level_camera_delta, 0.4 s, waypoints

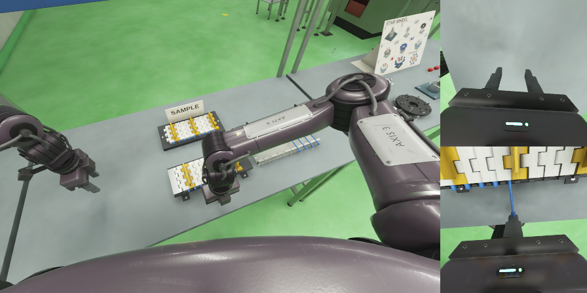R 2 611 195, 1 100 0, 92 -1 38, 0. L -422 553 234, 0 100 0, -40 0 92, 50. Base. Camera 666, 0 82 57, 100 0 0

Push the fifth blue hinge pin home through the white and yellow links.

R482500545501500500501 L500501501500500500500 B500500500
